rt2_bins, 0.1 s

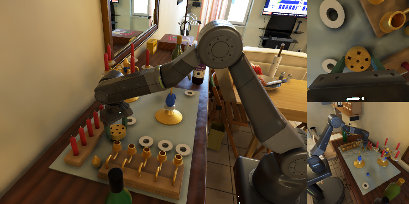R 679 -30 24, 0 0 -100, 46 89 0, 73. Base. Camera 408 521 563, 18 -82 -54, -97 -25 4

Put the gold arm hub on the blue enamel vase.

0 126 126 141 128 127 127 99 128 128 128
